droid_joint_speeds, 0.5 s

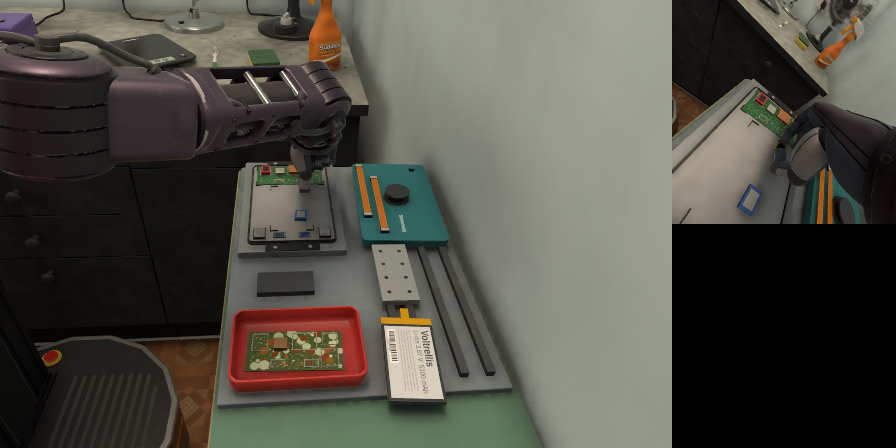R joints 89 30 -103 74 123 -53 -56, 548 -41 915, 0 -1 -100, 5 100 -1, 3, tips 14 27 91, 15 48 92, 5 37 56, -8 35 50, -18 34 45. Torso joints 652. Base. Camera 520 -646 1317, 10 78 -61, 99 -9 5

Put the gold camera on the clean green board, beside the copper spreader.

[-0.06, -0.35, 0.10, -0.38, 0.01, -0.13, -0.07, 1.00, 0.000, 0.000, 0.000, 0.000, 0.000, 0.000, 0.000, 0.000, 0.000, 0.000, 0.000, 0.000, 0.000, 0.000, 0.000, -0.002, 0.000, 0.000, 0.000]
